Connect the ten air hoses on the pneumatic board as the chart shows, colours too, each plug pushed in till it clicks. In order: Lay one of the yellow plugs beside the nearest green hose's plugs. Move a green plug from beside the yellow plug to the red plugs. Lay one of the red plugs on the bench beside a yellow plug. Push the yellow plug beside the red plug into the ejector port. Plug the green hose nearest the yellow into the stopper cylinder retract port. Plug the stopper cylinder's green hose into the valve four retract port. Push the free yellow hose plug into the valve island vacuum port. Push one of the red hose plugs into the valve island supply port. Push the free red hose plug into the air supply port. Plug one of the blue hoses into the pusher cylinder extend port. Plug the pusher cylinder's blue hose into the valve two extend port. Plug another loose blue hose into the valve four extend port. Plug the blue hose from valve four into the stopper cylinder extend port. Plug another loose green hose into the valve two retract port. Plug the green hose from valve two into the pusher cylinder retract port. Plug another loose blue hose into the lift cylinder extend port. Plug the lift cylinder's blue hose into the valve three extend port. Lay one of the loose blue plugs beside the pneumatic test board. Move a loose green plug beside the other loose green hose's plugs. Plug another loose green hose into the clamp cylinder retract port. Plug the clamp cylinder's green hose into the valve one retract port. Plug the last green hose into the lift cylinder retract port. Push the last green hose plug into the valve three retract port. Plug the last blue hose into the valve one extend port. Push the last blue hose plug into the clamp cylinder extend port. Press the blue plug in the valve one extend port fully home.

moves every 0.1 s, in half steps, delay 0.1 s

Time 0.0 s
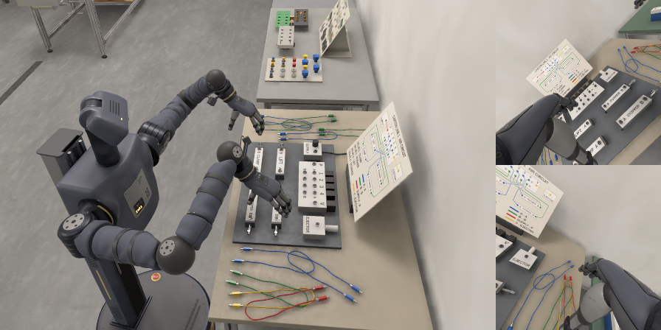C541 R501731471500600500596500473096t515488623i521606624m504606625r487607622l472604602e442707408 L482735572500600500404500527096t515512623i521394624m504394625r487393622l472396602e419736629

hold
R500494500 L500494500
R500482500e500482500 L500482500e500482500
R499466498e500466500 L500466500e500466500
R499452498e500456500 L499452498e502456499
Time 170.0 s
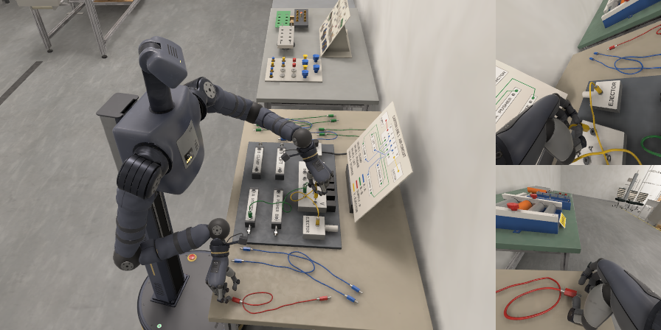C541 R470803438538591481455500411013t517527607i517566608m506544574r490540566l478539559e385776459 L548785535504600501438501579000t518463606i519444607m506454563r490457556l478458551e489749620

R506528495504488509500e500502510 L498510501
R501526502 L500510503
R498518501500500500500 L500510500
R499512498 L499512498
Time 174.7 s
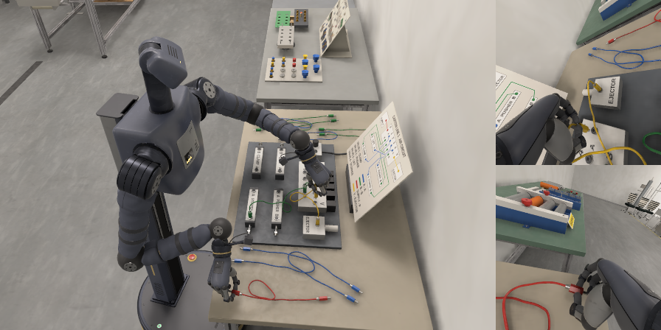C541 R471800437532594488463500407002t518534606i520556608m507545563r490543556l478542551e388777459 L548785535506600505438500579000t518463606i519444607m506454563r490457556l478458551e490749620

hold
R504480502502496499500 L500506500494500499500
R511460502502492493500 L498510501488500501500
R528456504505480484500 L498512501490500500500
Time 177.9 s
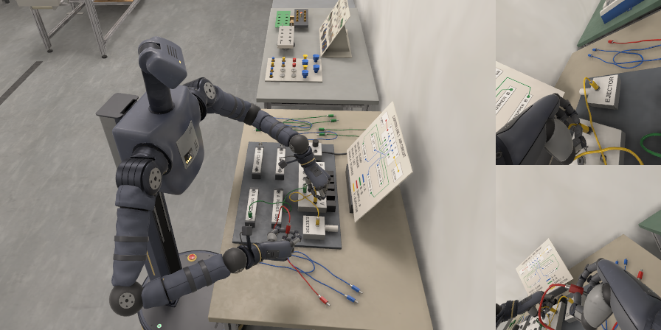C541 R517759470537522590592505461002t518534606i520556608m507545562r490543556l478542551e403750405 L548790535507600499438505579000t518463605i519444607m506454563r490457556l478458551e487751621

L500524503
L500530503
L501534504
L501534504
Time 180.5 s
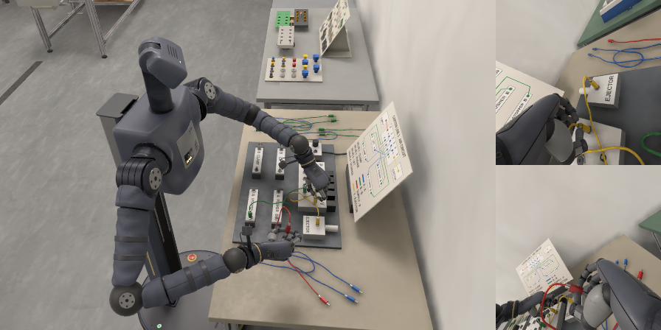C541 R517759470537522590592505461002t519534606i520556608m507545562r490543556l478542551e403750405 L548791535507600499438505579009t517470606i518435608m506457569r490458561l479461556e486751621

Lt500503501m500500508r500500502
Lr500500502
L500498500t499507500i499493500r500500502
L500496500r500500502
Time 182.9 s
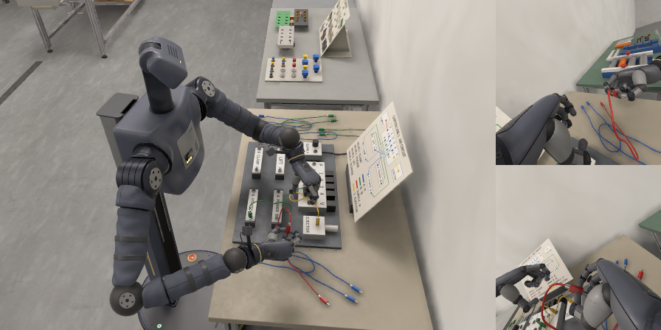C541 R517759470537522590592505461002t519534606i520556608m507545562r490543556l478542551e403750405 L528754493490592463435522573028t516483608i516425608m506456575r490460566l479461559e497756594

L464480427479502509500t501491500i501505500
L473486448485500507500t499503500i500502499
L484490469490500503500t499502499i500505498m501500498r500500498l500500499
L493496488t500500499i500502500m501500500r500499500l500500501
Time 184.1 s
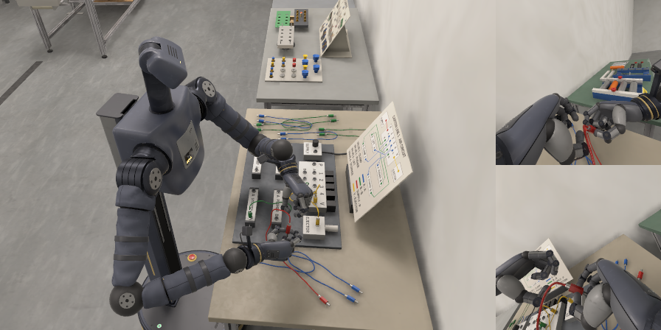C541 R517759470537522590592505461002t519534606i520556608m507545562r490543556l478542551e403750405 L519749474483584448434530569010t517471606i518437607m506456573r490460565l479461559e494761581

hold
hold
hold
hold
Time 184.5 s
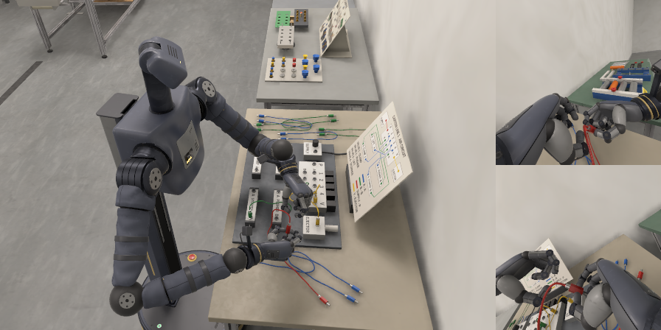C541 R517759470537522590592505461002t519534606i520556608m507545562r490543556l478542551e403750405 L519749474483584448434530569011t517472606i517435608m506457574r490460566l479461559e494761581

hold
hold
hold
hold
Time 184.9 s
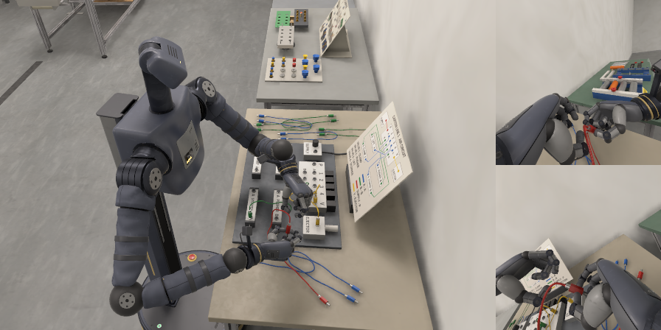C541 R517759470537522590592505461002t519534606i520556608m507545562r490543556l478542551e403750405 L519749474483584448434530569011t517472607i517435608m506457574r490460566l479461559e494761581

L506508501501500502500
L511518502502502503500
L513532498505502504500
L510538490505502504500
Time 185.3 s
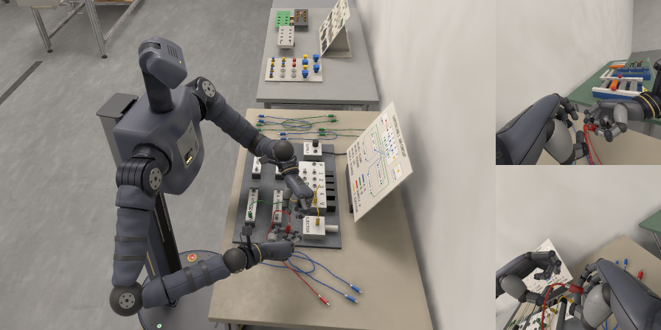C541 R517759470537522590592505461002t519534606i520556608m507545562r490543556l478542551e403750405 L521751474482584449434528570011t517472607i517435608m506457574r490460566l479461559e494761581

L493524480
L477506477t500496500i500504500
L475496481t500498499i500502499
L482494489t500497500i500503500
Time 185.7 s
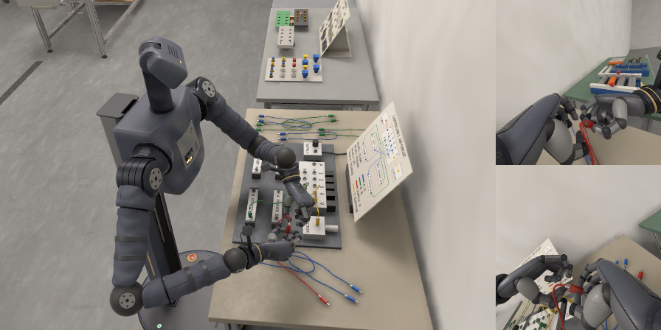C541 R517759470537522590592505461002t519534606i520556608m507545562r490543556l478542551e403750405 L520756472480585451435525571011t517472607i517435608m506457574r490460566l479461559e493762579

L491494494t500499499i500501499
Lt501497499i501504499m500500498r500500498l500500498
Lt500501500i500501500m500500501r499500500l501500500
Lt500499499i500503499m500500499r500500499l500500499
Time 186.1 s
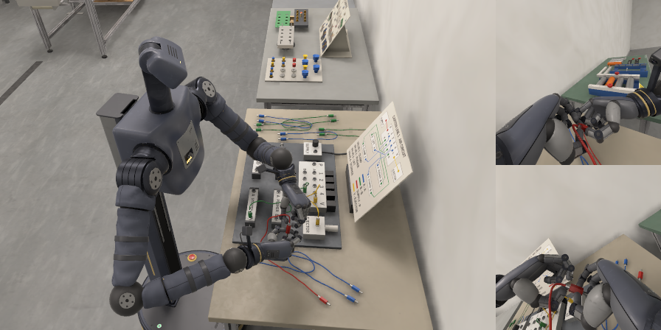C541 R517759470537522590592505461002t519534606i520556608m507545562r490543556l478542551e403750405 L517755469480585451434526571006t517468606i518438607m506457574r490460565l479461559e493762577

L500500500t500499501i500499501m500500501r500500501l500500501
Lt500498500i500502500
Lt500498501i500502501
Lt500499500i500502500
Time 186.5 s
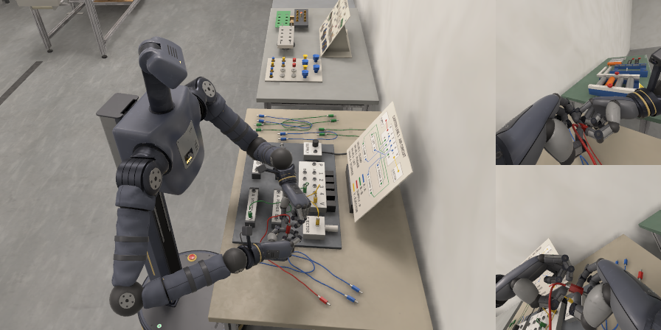C541 R517759470537522590592505461002t519534606i520556608m507545562r490543556l478542551e403750405 L517755469480585451434526571004t517467606i518439607m506457574r490460566l478461559e493762577

Lt501496498i501504498m500500498r500500498l500500498
Lt500500499i500501500m500499500r500500501l501500500
L499504498t500498499i500503499m500500499r500500499l501500499
L498506497t501496498i501505498m500500497r500500497l500500498
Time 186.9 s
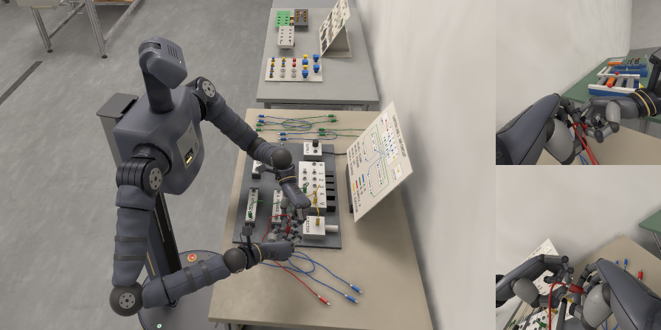C541 R517759470537522590592505461002t519534606i520556608m507545562r490543556l478542551e403750405 L517755469480585451434526571000t518465605i519443607m506457573r490460565l479461558e493762577

Lt501494498i501506497r500500497l500500497
L499502498i501505498m500500497r500500497
L500502500t501495498m500500497r500500497l501499498
Lm500500497l501499498
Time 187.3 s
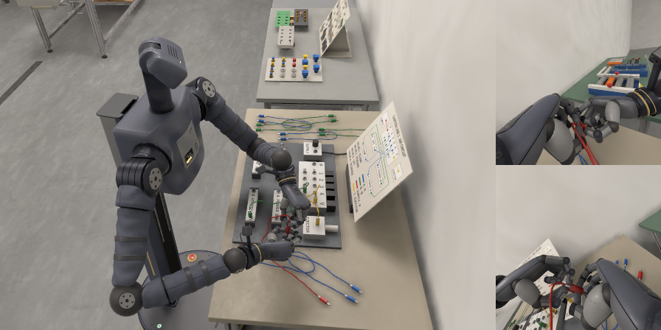C541 R517759470537522590592505461002t519534606i520556608m507545562r490543556l478542551e403750405 L517755469480585451434526571000t518463605i519444606m506457570r490460562l479461556e492762577

Li501505498m500500497r500500497l501499498
Lt500494498m500500497r500499497l500500498
hold
Rt501505498i500493497 Lm500499498r500499498l500500498
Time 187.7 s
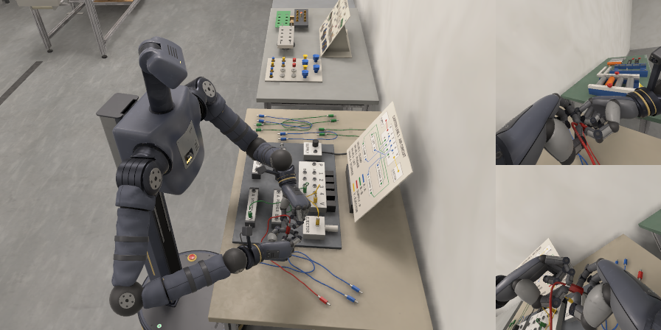C541 R517759470537522590592505461002t519534606i520556608m507545562r490543556l478542551e403750405 L517756469480585451434526571000t518463605i519444607m506457566r490460559l479460553e492762577

Rt501502499i500498499
Rt500499500i500501500
Rt500498500i500502499 Li501506497m500499499r499499499l500499499
Rt500496501i500503499
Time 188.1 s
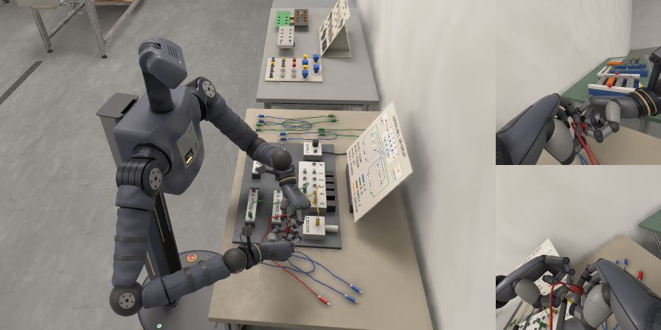C541 R517759470537522590592505461003t519533606i519558608m507545562r490543556l478542551e403750405 L517756469480585451434526571000t518463605i519444607m506456564r490459557l479460552e492762577

Rt500495501i500504500
Rt499494500i499507500m500499505r500498504l501498502 Lr500498499
Rt499498499i499505500m500499506l501497503
Ri499503500m500500506r500498507l500498505
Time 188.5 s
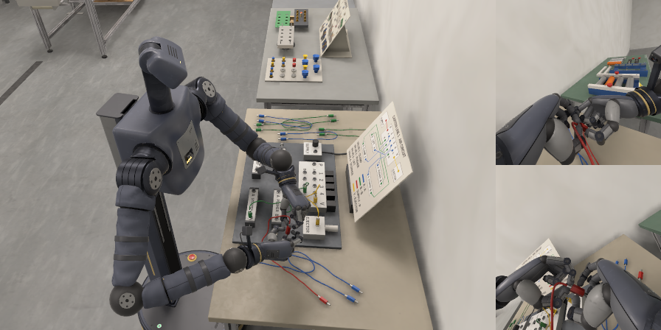C541 R517759470537522590592505461011t518528607i519563608m507544564r490542556l478541552e403750405 L517756469480585451434525571000t518463605i519444607m506455563r490458556l478459551e492762577

Rt500502500m500500506r500500504
R499500498t499500500i499501500m500500505r500500502l500500502
R496498488m500500504r500500502l501500502
R490494477t500499500
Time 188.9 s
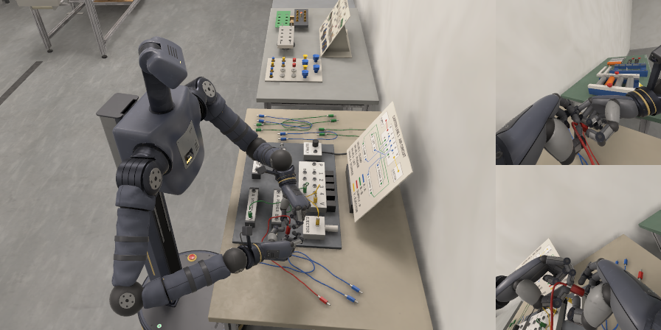C541 R517759469537522590592505461012t517528606i518566608m507544572r490541562l478539556e403750405 L517756469480585451434526571000t518463605i519444607m506455563r490457556l478459551e492762577

R485492467r500500502l501500502
R484490459r500500502e490436460 L500500503
R488494454497498500500l500500501e483464481 L506500518
R490496454492496499500l500500501 L512500536
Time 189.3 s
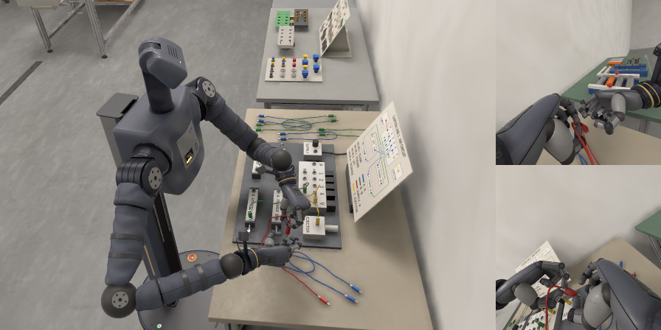C541 R514758463537522590592505461013t517527606i517566608m507544574r490541565l479539559e401739398 L517756469480585451434526571000t518463605i519444607m506455563r490457556l478459551e492762577

R507508460482488496500 L520502563
R536532465467476493500 L526506593
R555548470457468490500 L534508615
R562552476452468489500 L540510625
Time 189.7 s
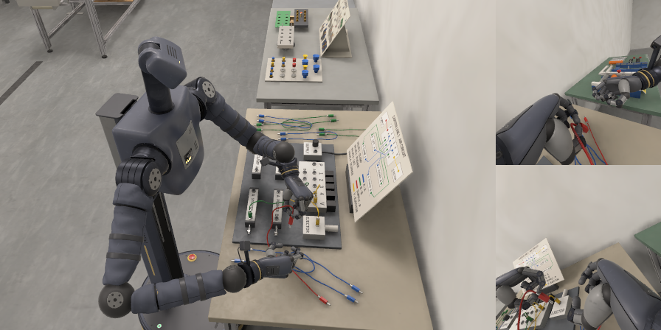C541 R515760454531531590594499467013t517527606i517566608m507544574r490541566l479539559e401743401 L520756479480585451434526571000t518463605i519444607m506455563r490457556l478459551e492762589

R559554478450468488500 L539508624
R554552479450466488500 L532506614
R549548478453464488500 L526506593
R545546476454464490500 L518506567
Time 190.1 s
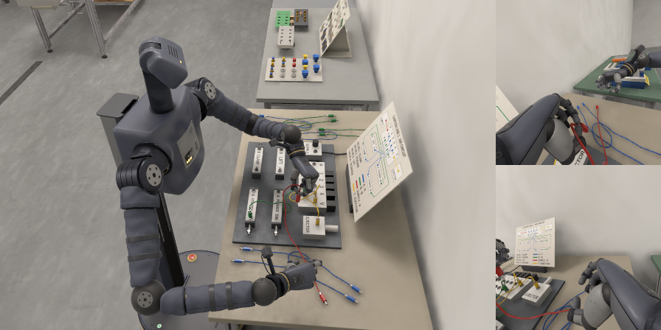C541 R528774448512563577598483499013t517527606i517566608m507544574r490541566l479539559e420749406 L529758508480585451434526571000t518463605i519444607m506455563r490457556l478459551e487756613

R540542477454464490500 L512504539
R539534478454464490500 L505502516
R536528478453462491500
R534520479453464491500
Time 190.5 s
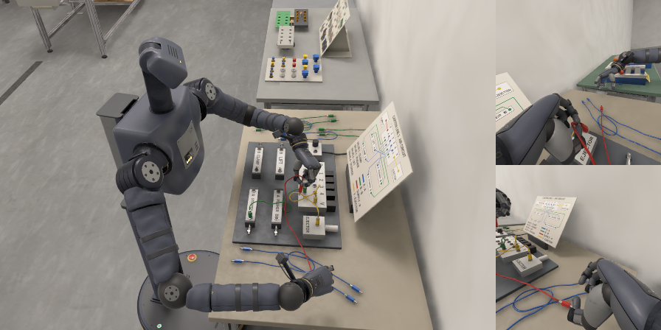C541 R537784442499584554592480533013t517527606i517566608m507544574r490541566l479539559e437747409 L531759518480585451434526571000t518463605i519444607m506455563r490457556l478459551e484753622

R533516480453464491500
R530518480454464490500
R527528479457466490500
R521548481463470488500
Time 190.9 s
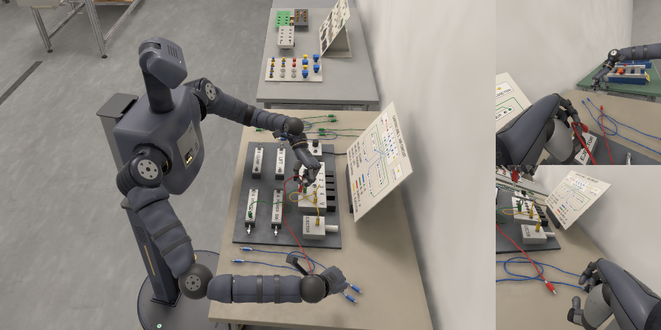C541 R544789436495598521578491562013t517527606i517566608m507544574r490541566l479539559e451741413 L531759518480585451434526571000t518463605i519444607m506455563r490457556l478459551e484753622

R516556488474478489500
R508554494486490495500
R503536498493496498500
R500516500
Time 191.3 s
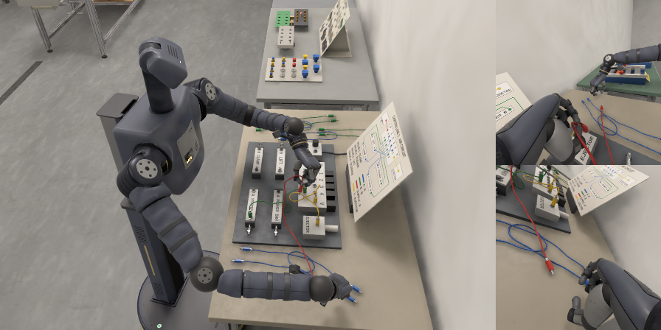C541 R548800432500600501566500575013t517527606i517566608m507544574r490541566l479539559e457741418 L531759518480585451434526571000t518463605i519444607m506455563r490457556l478459551e484753622

hold
hold
hold
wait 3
R498498504503508500500e493496490
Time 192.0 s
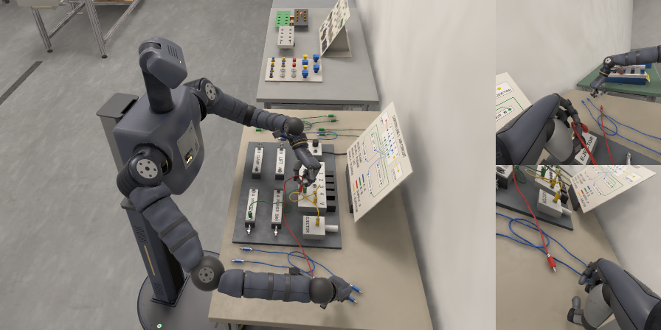C541 R548802432500600499566500575013t517527606i517566608m507544574r490541566l479539559e457742418 L531759518480585451434526571000t518463605i519444607m506455563r490457556l478459551e484753622

R494494509504518502500
R492490516505528506500
R489490521508536507500
R485490529510542507500
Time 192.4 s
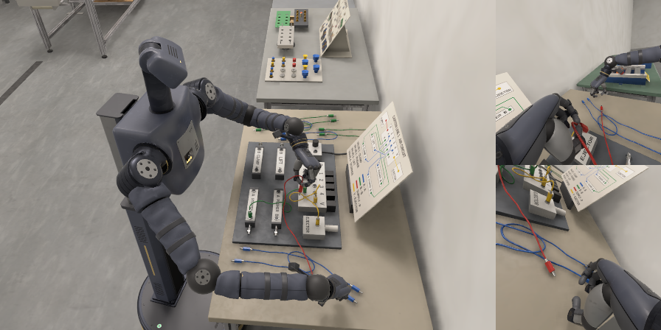C541 R547801434498600502574500567013t517527606i517566608m507544574r490541566l479539559e454742416 L531759518480585451434526571000t518463605i519444607m506455563r490457556l478459551e484752622

R481494537510544507500
R481502542512540506500
R481512542512534506500
R485516534510524503500
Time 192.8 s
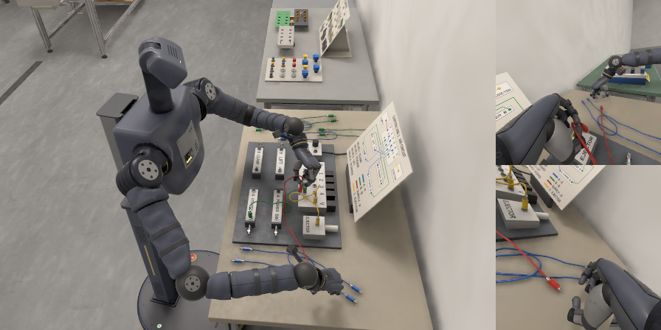C541 R543800442495599511591500541013t517527606i517566608m507544574r490541566l479539559e447745413 L531759518480585451434526571000t518463605i519444607m506455563r490457556l478459551e484752622

R491512524507518502500
R495506514
hold
R500500500502500499500
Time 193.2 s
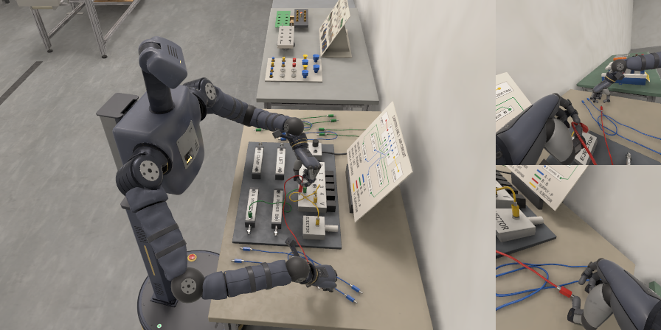C541 R541802448495598517596500528013t517527606i517566608m507544574r490541566l479539559e444748413 L531759518480585451434526571000t518463605i519444607m506455563r490457556l478459551e484752622

hold
R499500498
hold
hold
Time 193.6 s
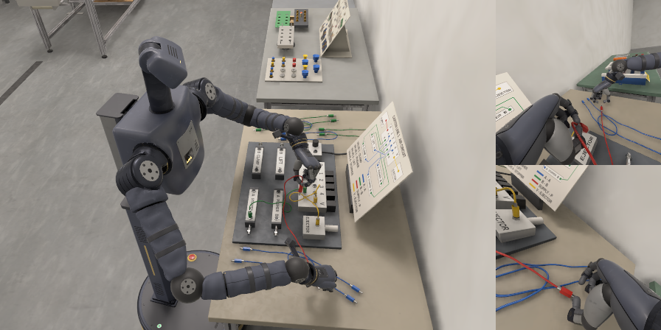C541 R541802448496598517596499528013t517527606i517566608m507544574r490541566l479539559e443748413 L531759518480585451434526571000t518463605i519444607m506455563r490457556l478459551e484752622

hold
R497516510498500501500
R493532518
R494536515498498501500
R499528506
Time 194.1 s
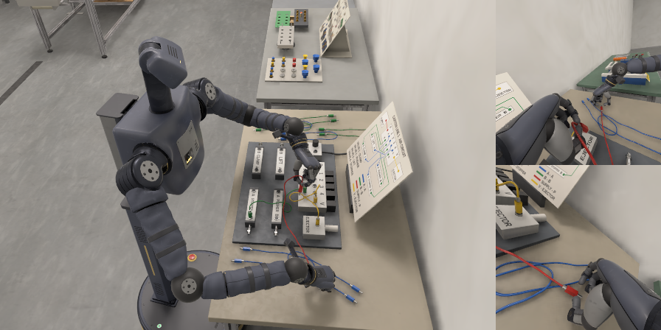C541 R540807450495598517596500528013t517527606i517566608m507544574r490541566l479539559e443750415 L531759518480585451434526571000t518463605i519444607m506455563r490457556l478459551e484752622

R500520500
R500512500
R498504501
R498502501
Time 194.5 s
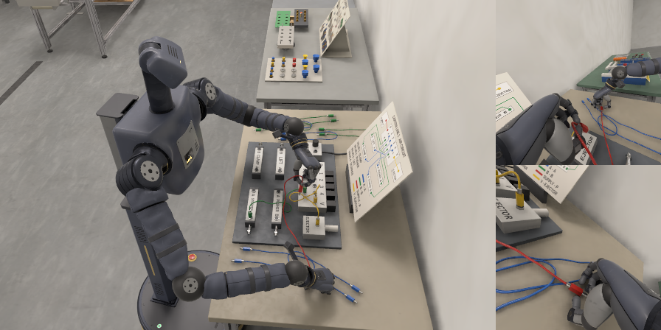C541 R540810450495599516596501528013t517527606i517566607m507544574r490541566l479539559e444751416 L531759518480585451434526571000t518463605i519444607m506455563r490457556l478459551e484752622

hold
Rt500504500i500496501
Rt500505500
R500502500500500500500i500495500
Ri501495500
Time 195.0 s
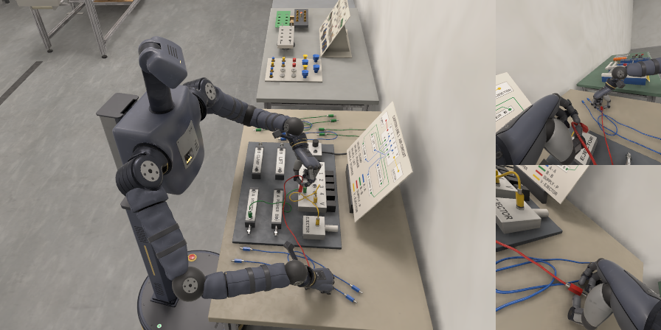C541 R540810451495599516596500528009t517530606i517564608m507544574r490541566l479539559e443751416 L531759518480585451434526571000t518463605i519444607m506455563r490457556l478459551e484752622

Rt500502500i501495500
Ri501495500
Rt500502500i500495500
Rt500499500i500499500
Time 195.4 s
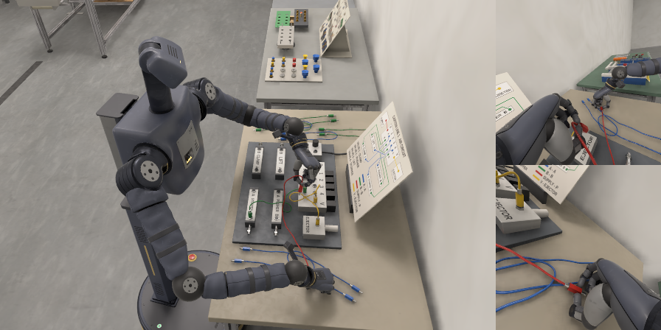C541 R540810451495599516596500528004t517533607i518560608m507544574r490541566l479539559e443751416 L531759518480585451434526571000t518463605i519444607m506455563r490457556l478459551e484752622

Rt501503498i501496498m500500499r500500499l500501499
Rt501504498i501495498m500500497r500500498l501501498
R497502500r500500497l501500497
R497494500m500500497r500500497l500500497
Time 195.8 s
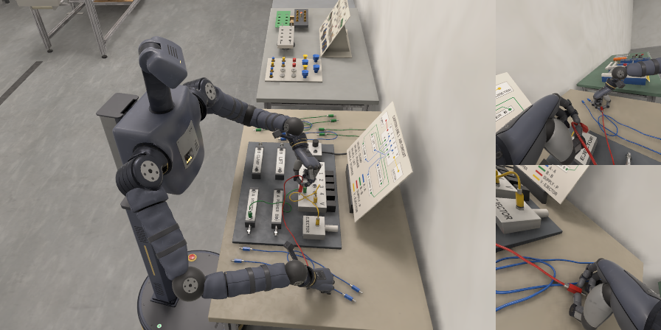C541 R540810451495599516596500528003t518533606i519558608m507544573r490541565l478539559e443751416 L531759518480585451434526571000t518463605i519444607m506455563r490457556l478459551e484752622

R499486498m500500498
R500472500t500504498m500500498r500500498l500501499
R500464500t500505498i501495498m500500498
R500462500t500506498i501494497m500500498r500501498l501501499
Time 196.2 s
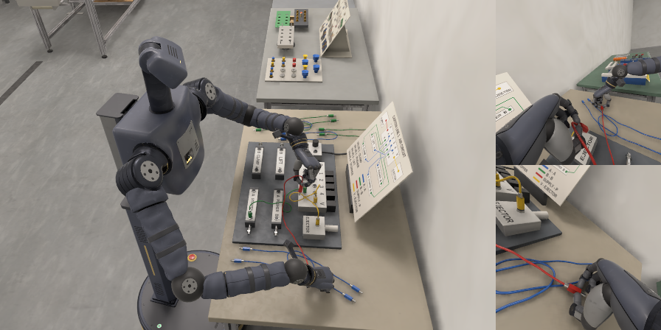C541 R540808451495599516596500528002t518533606i519557608m507544570r490541562l478539556e443750415 L531759518480585451434526571000t518463605i519444607m506455563r490457556l478459551e484753622

R500466500
R501476502t500507497i501493496m500500498r500501498l500501498
R502488499t500508496i501492495m500500497r500501498
hold
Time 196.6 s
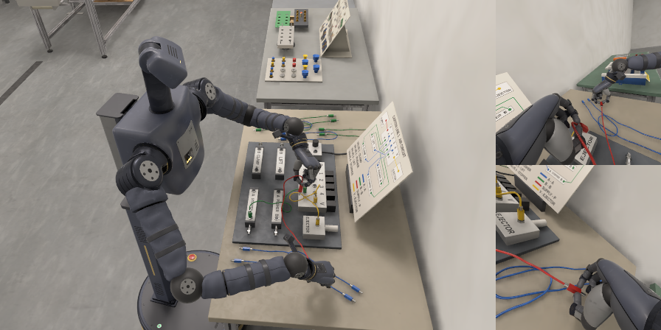C541 R540801451495599516596500528002t518534606i519557608m507544568r490542560l479541555e443748413 L531759518480585451434526571000t518463605i519444607m506455563r490457556l478459551e484752622

R500500500t501509496i502491495m500501498r500501498l500500498
hold
hold
hold
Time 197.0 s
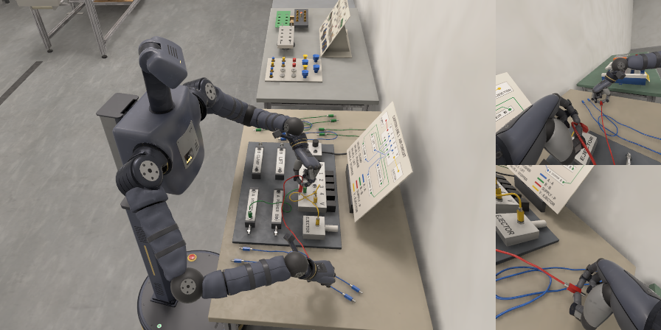C541 R540800451495599516596500528002t518534606i519557608m507545564r490543557l478541552e443748413 L531759518480585451434526571000t518463605i519444607m506455563r490457556l478459551e484752622

R500478503503502500500t500509495m500500499r500500499l500501499 L507500520504500499500
R498454507506504501500 L513500543508500497500
R493434523512508503500 L519498568509498496500
R488426544525516506500 L524498587514498495500
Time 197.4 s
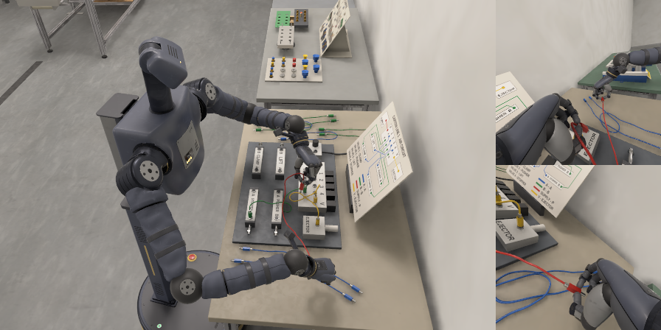C541 R540795451495598518596500527002t518534606i519557608m507545563r490543556l478542551e443747412 L533759523481586453435524572000t518463605i519444607m506455563r490457556l478459551e483750625

R484434562536524508500e492502496 L529500601516500495500
R480448573544528509500 L531500607518500494500
R478456577549528505500 L534500610518500494500
R479458579550530502500 L534498610518502494500e475454544
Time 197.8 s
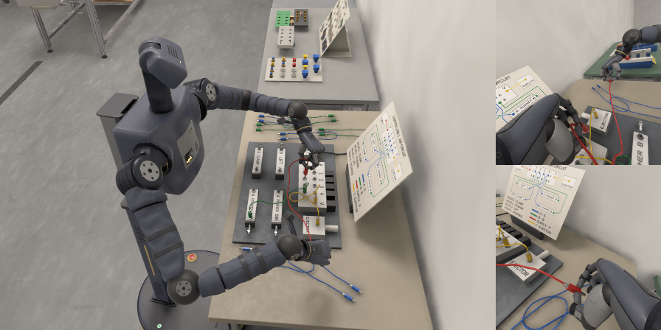C541 R537781465495590543599500511002t518534606i519557608m507545563r490543556l478542551e441748412 L539759544485592463435519573000t518463605i519444607m506455563r490457556l478459551e479740637

R478460580550530500500 L531498610520502493500
R476460581548530496500 L531500610518500491500
R475460582548530494500 L532502611518500491500
R476460581548528491500 L531508607518502494500
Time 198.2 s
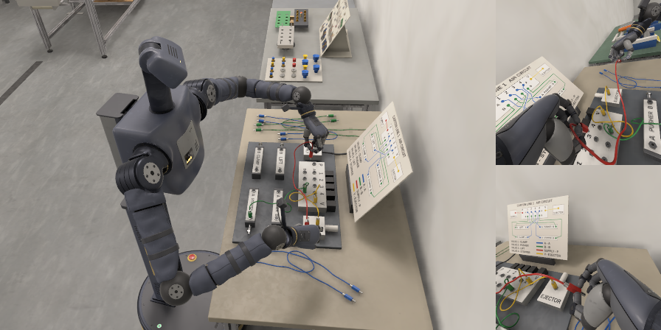C541 R532771483508569572599500488002t518534606i519557608m507545563r490543556l478542551e433757417 L546759569491597476436513576000t518463605i519444607m506455563r490457556l478459551e474729646

R478464574543526490500 L527538592516502495500
R481470565536524491500 L523570573514502495500
R485478549528518491500 L515586546
R488484534520512493500 L505584524503500498500
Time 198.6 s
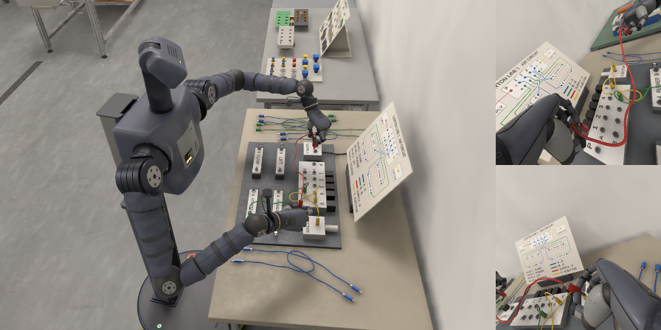C541 R528762500528542586595500469002t518534606i519557609m507545563r490543556l478542551e423770433 L553767589495599487438507578000t518463605i519444607m506455563r490457556l478459551e471726649

R495492516510506497500 L500568507
R498498504504502499500 L500548500
L502524499
hold
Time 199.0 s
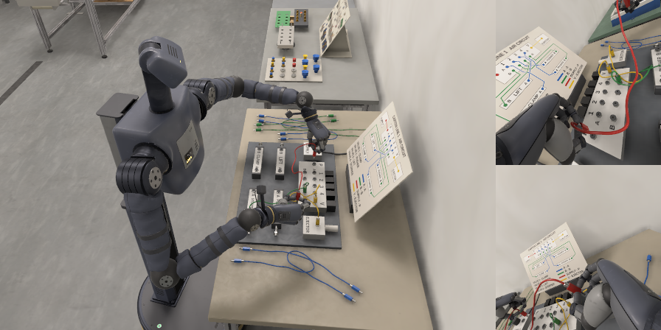C541 R527760504534533588593500463002t518534606i519557609m507545563r490543556l478542551e419775441 L553782593496599488438506578000t518463605i519444607m506455563r490457556l478459551e469732647

hold
hold
hold
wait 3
L500512500505500494500
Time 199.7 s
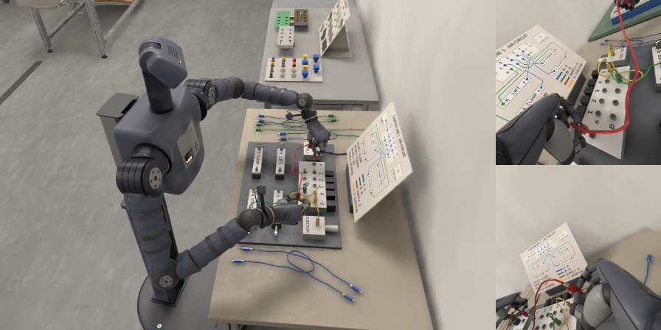C541 R527760504534533588593501463002t518534606i519557609m507545563r490543556l478542551e419775441 L554783592496599489438506578000t518463605i519444607m506455563r490457556l478459551e469733646

L499524498508500487500
L499524498506498491500
L500516500502498496500
L500512500
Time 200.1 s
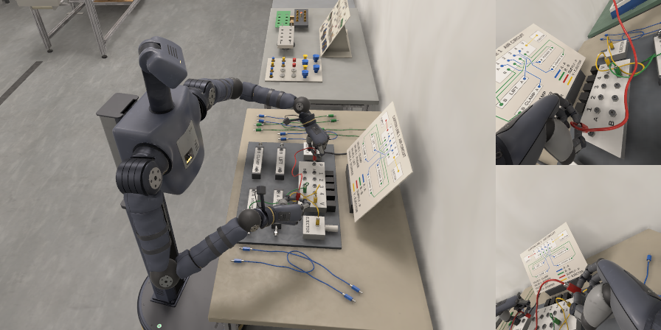C541 R527760504534533588593501463002t518534606i519557609m507545563r490543556l478542551e419774441 L554787592502600492438507578000t518463605i519444607m506455563r490457556l478459551e467734647

L498510501
L498510501
L500510500
L500512500
